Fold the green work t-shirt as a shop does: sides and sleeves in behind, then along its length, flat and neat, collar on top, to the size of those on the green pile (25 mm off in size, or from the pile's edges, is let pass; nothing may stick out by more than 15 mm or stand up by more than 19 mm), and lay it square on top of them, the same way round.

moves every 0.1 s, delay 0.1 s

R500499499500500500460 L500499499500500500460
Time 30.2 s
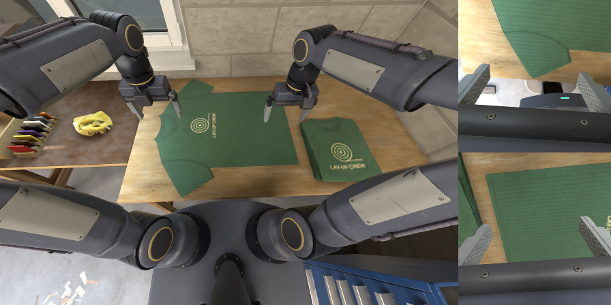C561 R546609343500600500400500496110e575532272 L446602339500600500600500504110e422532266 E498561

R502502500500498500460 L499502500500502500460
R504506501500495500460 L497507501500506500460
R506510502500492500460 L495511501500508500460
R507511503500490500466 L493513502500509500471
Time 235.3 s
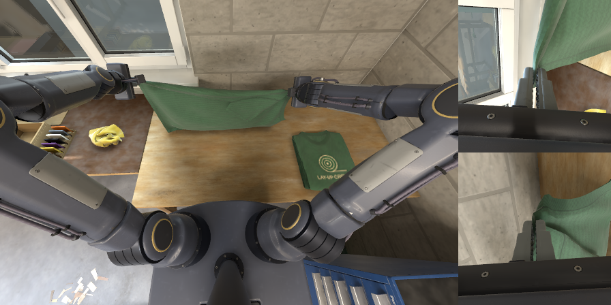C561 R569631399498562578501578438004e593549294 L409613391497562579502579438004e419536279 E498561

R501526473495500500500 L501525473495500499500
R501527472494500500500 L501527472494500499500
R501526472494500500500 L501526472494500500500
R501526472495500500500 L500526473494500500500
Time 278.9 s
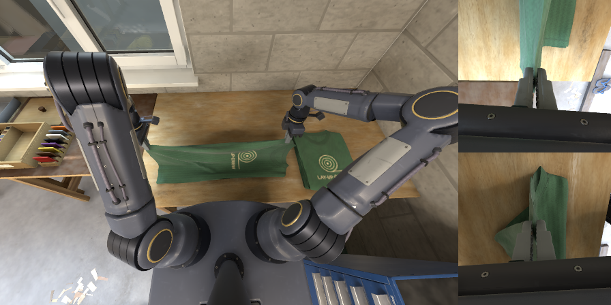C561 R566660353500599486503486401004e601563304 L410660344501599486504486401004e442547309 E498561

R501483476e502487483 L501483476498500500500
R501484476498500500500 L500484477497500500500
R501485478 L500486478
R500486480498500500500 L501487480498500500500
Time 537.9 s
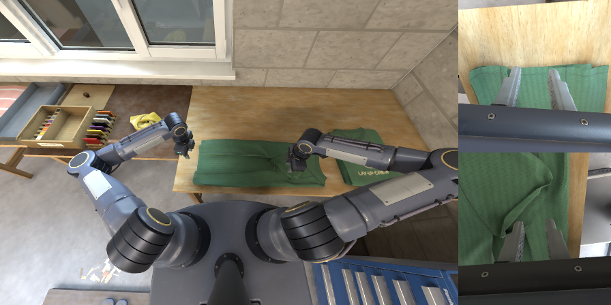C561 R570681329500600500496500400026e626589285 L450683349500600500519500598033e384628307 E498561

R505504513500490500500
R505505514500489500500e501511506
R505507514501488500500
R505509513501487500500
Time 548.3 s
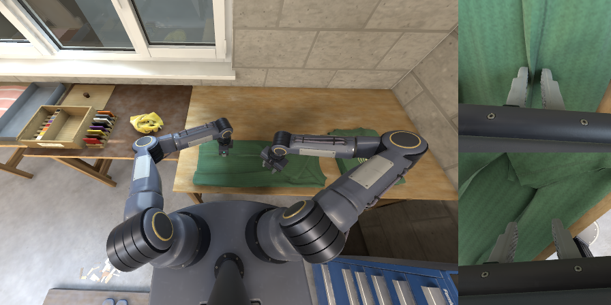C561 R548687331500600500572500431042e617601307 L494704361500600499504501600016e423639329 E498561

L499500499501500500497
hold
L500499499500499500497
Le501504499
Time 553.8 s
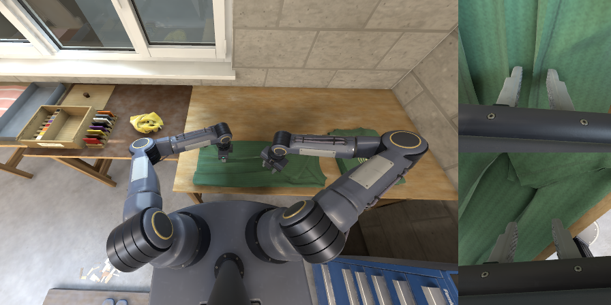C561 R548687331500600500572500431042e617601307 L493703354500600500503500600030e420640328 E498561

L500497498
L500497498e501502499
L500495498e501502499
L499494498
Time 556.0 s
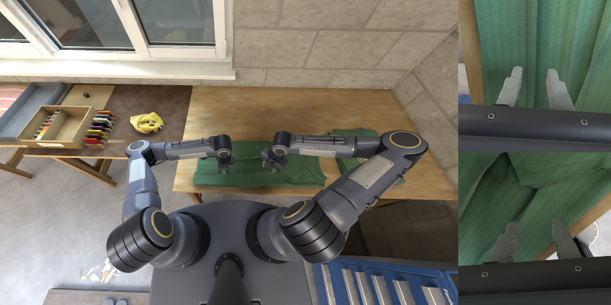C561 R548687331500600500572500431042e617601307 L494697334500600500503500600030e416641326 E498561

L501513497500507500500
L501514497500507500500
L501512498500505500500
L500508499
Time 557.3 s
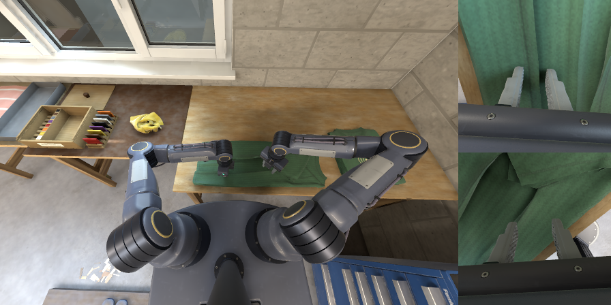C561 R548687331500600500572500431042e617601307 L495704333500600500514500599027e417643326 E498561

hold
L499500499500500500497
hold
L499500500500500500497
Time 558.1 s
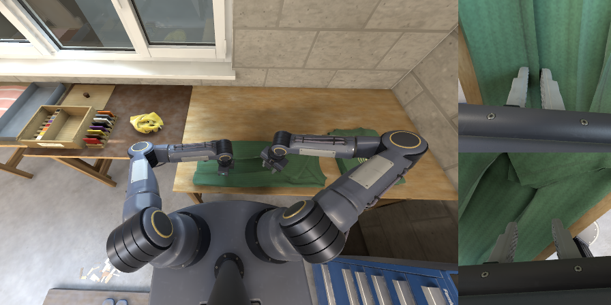C561 R548687331500600500572500431042e617601307 L495704333500600500514500599015e417644326 E498561

hold
L499499500500500500497
hold
L500499499501500500497
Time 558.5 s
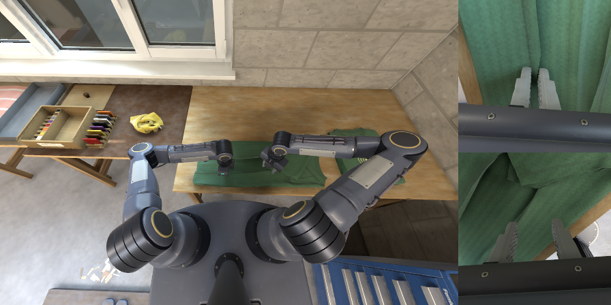C561 R548687331500600500572500431042e617601307 L495704333500600499514501599009e417644325 E498561

hold
L500500499500500500497
hold
hold
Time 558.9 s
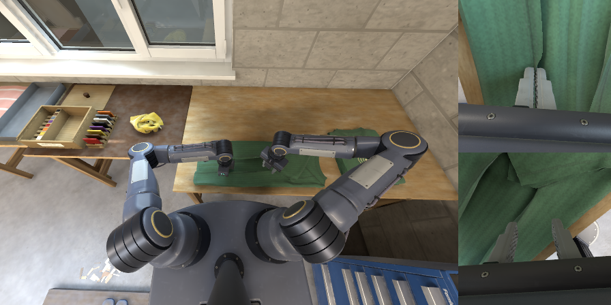C561 R548687331500600500572500431042e617601307 L495704333500600500514500599002e417644325 E498561

L499500499500500500507
hold
hold
hold
hold
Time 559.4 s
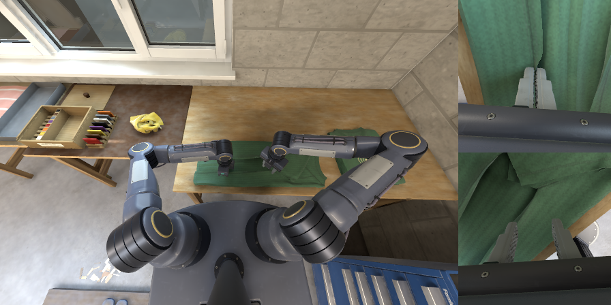C561 R548687331500600500572500431042e617601307 L495704333500600500514500599002e417644325 E498561

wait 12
L500499501500499500490
L500497502
L500497503
L499497503500499499500
L499497504
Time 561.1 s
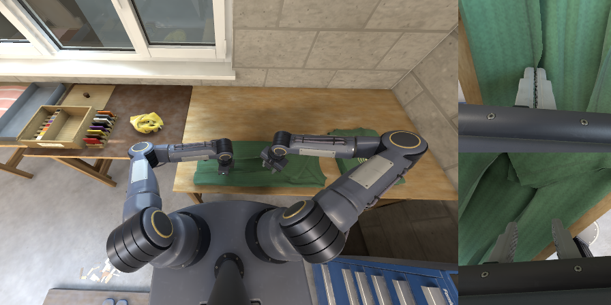C561 R548687331500600500572500431042e617601307 L495703334499600500513501599002e417644326 E498561

L500498506501498500500
L501499507
L500499507500499500500
L499500506
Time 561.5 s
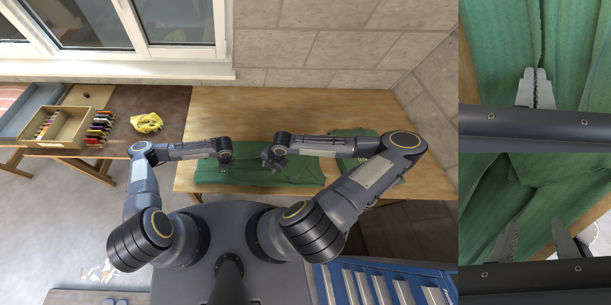C561 R548687331500600500572500431042e617601307 L495703337500600500511500599002e418643326 E498561

L499501506500499500500
L500502505500498500500
L500502504
hold
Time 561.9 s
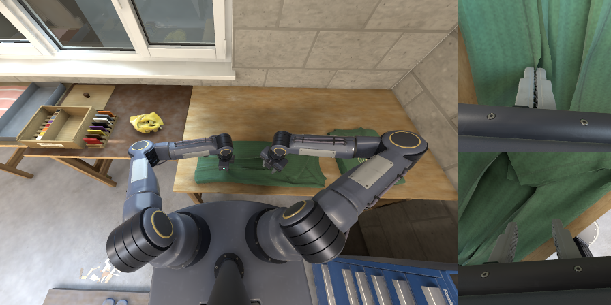C561 R548687331500600500572500431042e617601307 L495703340500600500509500600002e418642327 E498561

hold
hold
L499498498
L499497496500501500500
L499496494
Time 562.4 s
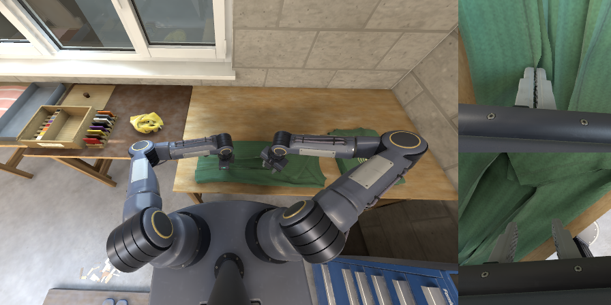C561 R548687331500600500572500431042e617601307 L495703340500600500508500600002e418642327 E498561

L500496493500502500500e499502499
L500495492
L499493491500502500500
L499492490500502500500
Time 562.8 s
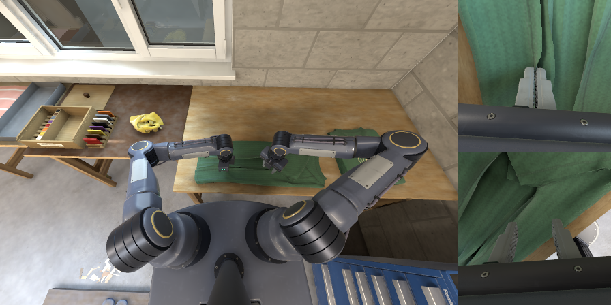C561 R548687331500600500572500431042e617601307 L495702338500600500511500599002e418642326 E498561

L499491489500502500500
L499490489500502500500
L499489490500502500500
L500489490500502500500
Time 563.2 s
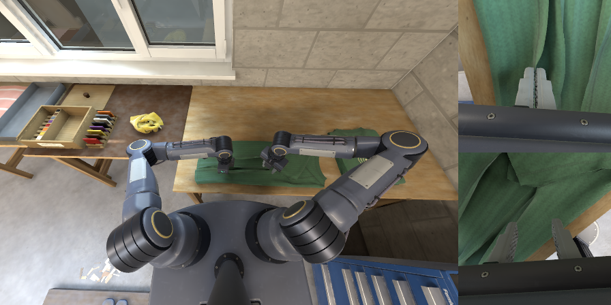C561 R548687331500600500572500431042e617601307 L495698333500600500514500599002e417641327 E498561

L500490490
L499490491500501500500e500500500
L499491492
L499492493
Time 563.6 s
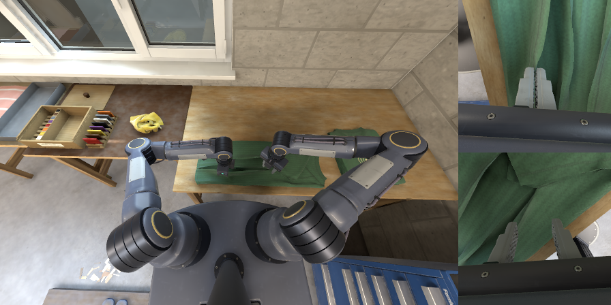C561 R548687331500600500572500431042e617601307 L495694330500600500516500599002e417639327 E498561

L500492495500501500500
hold
hold
hold
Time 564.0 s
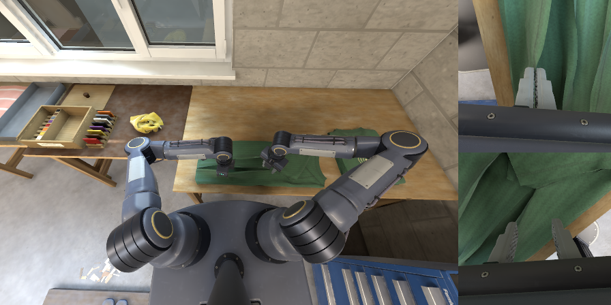C561 R548687331500600500572500431042e617601307 L495691328500600500517500599002e417638328 E498561

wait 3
L499497502500499500500
L499495506
L500495509500499500500
L500496510500498500500
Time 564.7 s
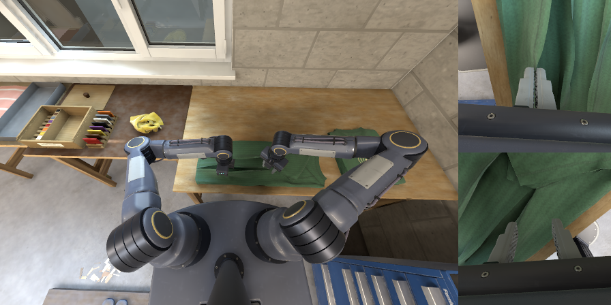C561 R548687331500600500572500431042e617601307 L494690329500600500516500599002e417638328 E498561

L500497511
L500498512500498500500
L500501513500498500500e501502500
L500504514501498500500e501504499
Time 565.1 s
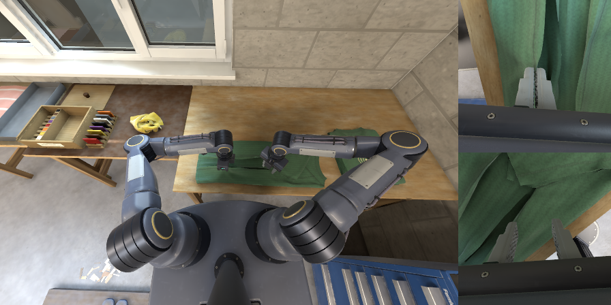C561 R548687331500600500572500431042e617601307 L495689334500600499514501599002e417636329 E498561

L499506514501498500500
L500508513500498500500
L500510511500498500500
L500510509500498500500
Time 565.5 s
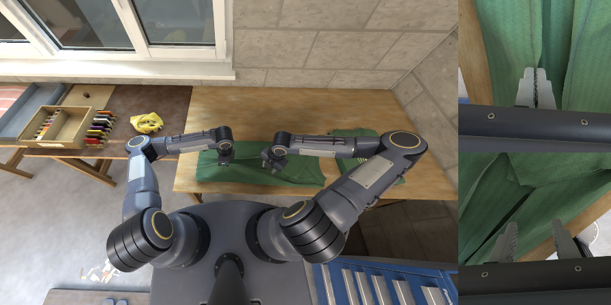C561 R548687331500600500572500431042e617601307 L495692341500600500511500599002e418637329 E498561

L499511507
L499510505501499499500
L499509503
L500508501e501507498
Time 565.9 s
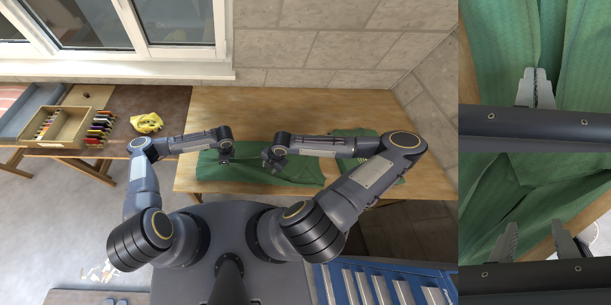C561 R548687331500600500572500431042e617601307 L495697344500600500509500600002e418639328 E498561

L500507500
L499505500
L499504500
L500503500
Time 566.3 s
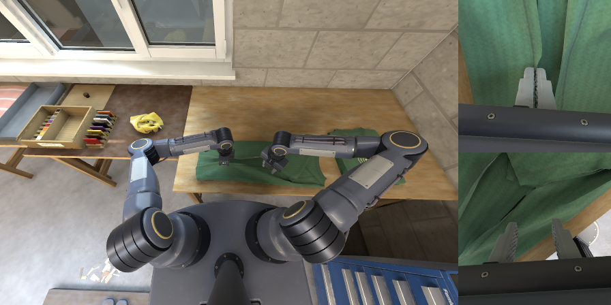C561 R548687331500600500572500431042e617601307 L495699345500600500508500600002e419641327 E498561

hold
L499500499
hold
hold
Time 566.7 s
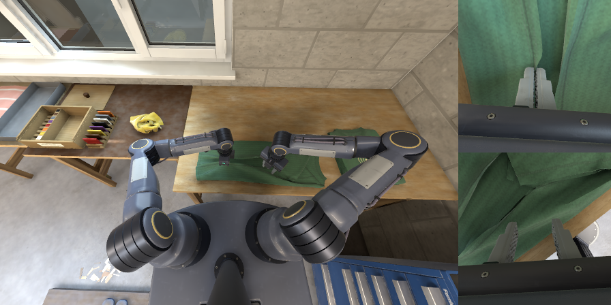C561 R548687331500600500572500431042e617601307 L495701345500600500508500600002e419641327 E498561

hold
R500498506500499500500 L500499499500500500525
R500497513500497500500 L500498499
R500496516500496500500
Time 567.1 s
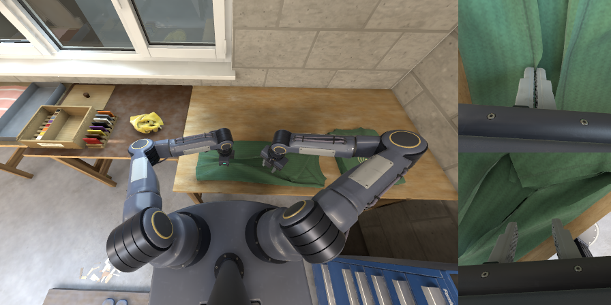C561 R548687333500600500573500431042e617601307 L495701345500600500508500600002e419641327 E498561

R500495515500496500500 L499497500
R500495515500496500500 L499495500500501500500
R500496515501496500500e497502504 L500494500
R500496515501496500500e497503504 L500492499500503500500
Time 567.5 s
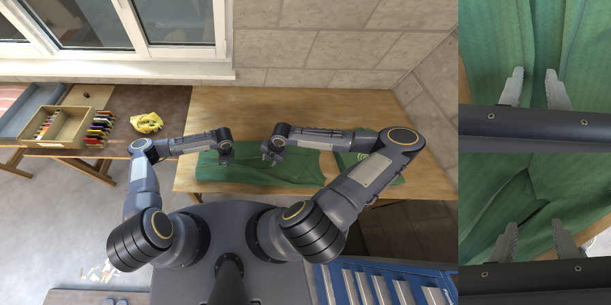C561 R548685340500600500577500436042e615600309 L495699345500600500509500600027e419640328 E498561

R500496515500497500500e495502506 L500489498500505500500
R499496515500497500500e494501507 L501486497500507500500
R499496514500496500500e495501506 L501485497500508500500
R500497507 L500490498500505500500
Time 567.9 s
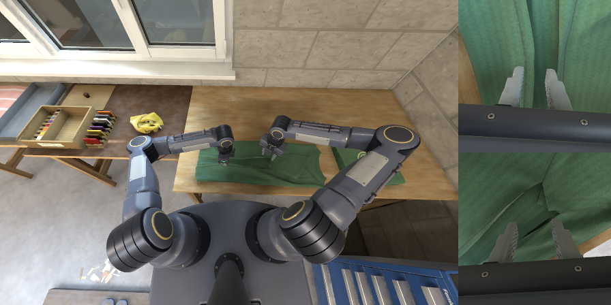C561 R548684347500600500580500440042e614600311 L495694345500600500518500598027e419638329 E498561

hold
hold
hold
R498499509500498500540 L501497497500505500540
R496499518500496500540 L502494495500510500540
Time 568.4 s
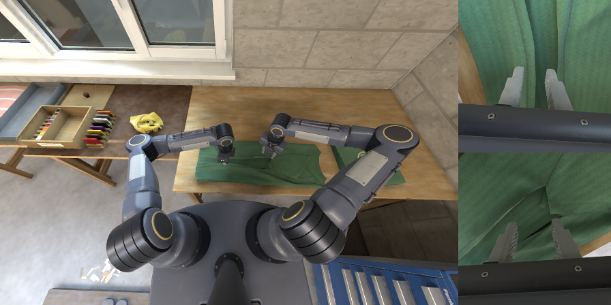C561 R549683349500600500581500441042e613600311 L495693345500600500520500598027e419636329 E498561

R495499521500495500540 L502492494500512500540e502496502
R494498521501494500540 L502492493500513500540e501498501
R492498520501494500540 L503493492500515500540
R491499519500494500540 L503495493500515500540
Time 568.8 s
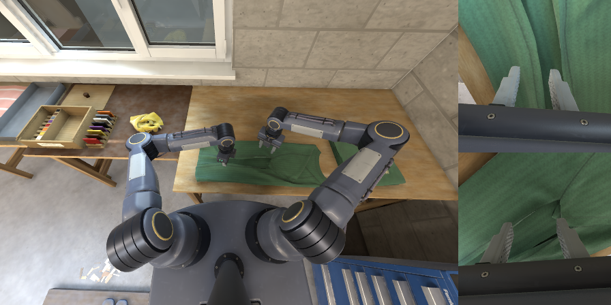C561 R547683357500600500585500448062e609602316 L497690342500600500537500593043e419634330 E498561

R489499517500493500534e487508513 L503496493500516500540
R488499515501493500500e489508511 L502496492500516500540
R486499513501493500500 L503497492500516500526
R484500510500493500500 L503498492500516500500e502500501
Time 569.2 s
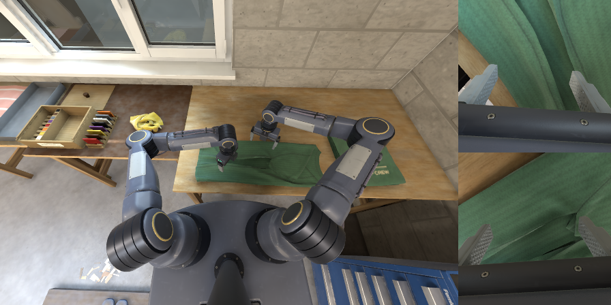C561 R542683365500600500590500457110e604604321 L498688339500600500558500581098e420632331 E498561

R481502509500493500500 L503500491500517500500
R479503508500493500500 L503502491500517500500
R476503508501493500500 L504503491500518500500
R475504507501493500500 L504503491500517500500
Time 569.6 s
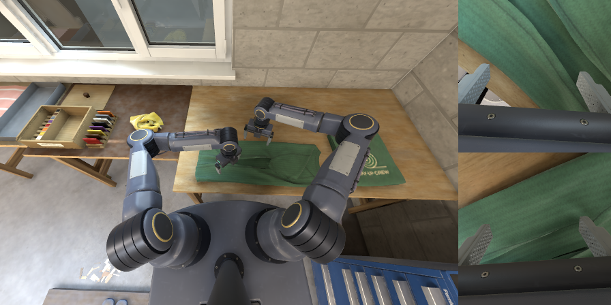C561 R535684370500600500594500467110e597606327 L500688336500600500577500564110e422631332 E498561

R476506505500492500500e479510513 L504504491500517500500e503502501
R476506504500492500500e480511512 L503505491500517500500e502504500
R478506502501493500500e482510510 L502505493500516500500
R480507500501494500500 L502505494500516500500
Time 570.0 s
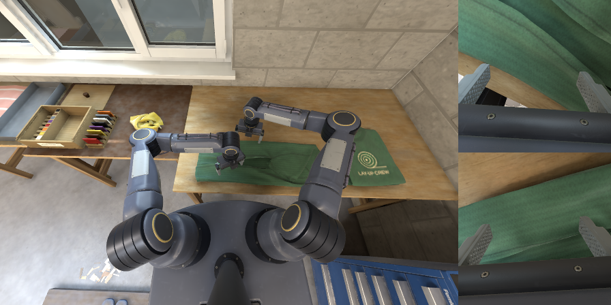C561 R524687373500600500598500478110e588609332 L501690332500600500591500541110e424631332 E498561

R481509498500494500500 L502506494500516500500
R482510498500494500500 L502506495500515500500
R483511497500494500500 L501506496500514500500e501503500
R484512496500494500500 L501507497500513500500e499506499
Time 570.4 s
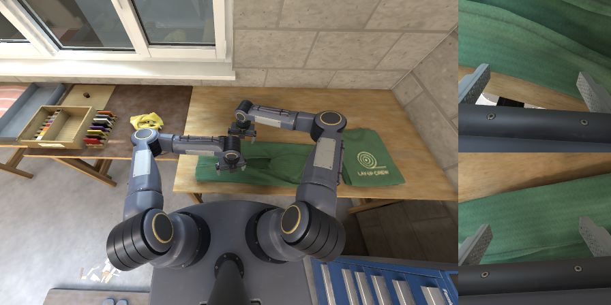C561 R516691373500600500599500486110e581613336 L502693330500600500598500521110e425631333 E498561

R485512495500494500500 L500507497500512500500e500502500
R486511495501495500500 L500507497500511500500
R491507496 L500504498500507500500
hold
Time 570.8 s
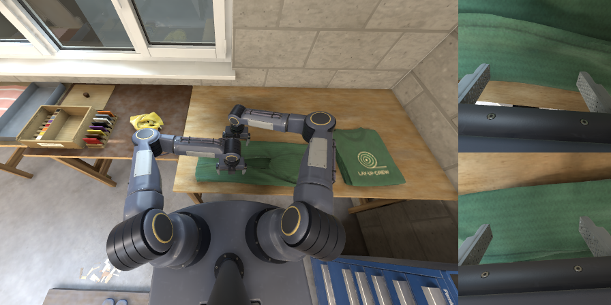C561 R510696372500600500600500495110e576616338 L503696329500600500600500501110e425631333 E498561

hold
R493506499 L493506502
R486513498 L486513505
R485515497 L486515505
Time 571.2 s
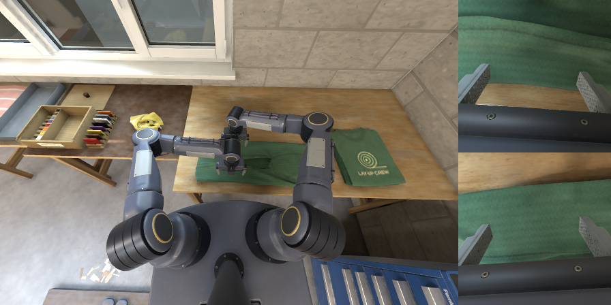C561 R508697371500600500600500496110e574617338 L502697329500600500600500497110e424632332 E498561

R490513497 L489514504e490509494
R494510497 L494511502
R497508498 L497508500
L499503498
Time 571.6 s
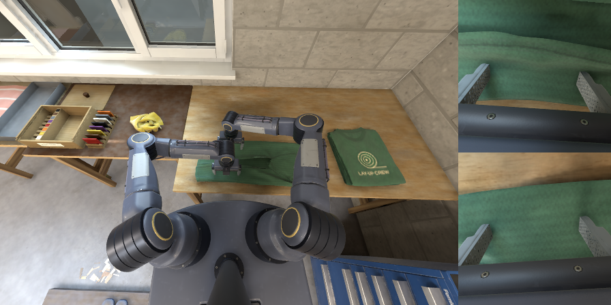C561 R502704370500600500600500496110e570620339 L497703332500600500600500497110e420634330 E498561

L499501497500500500500
L499501496
L499501494
L499501494
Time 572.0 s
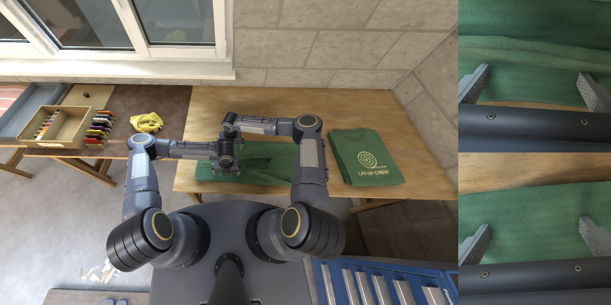C561 R502705370500600500600500496110e569621339 L497705332500600500600500497110e419635330 E498561

L500501494
L500501494
L500501495
hold
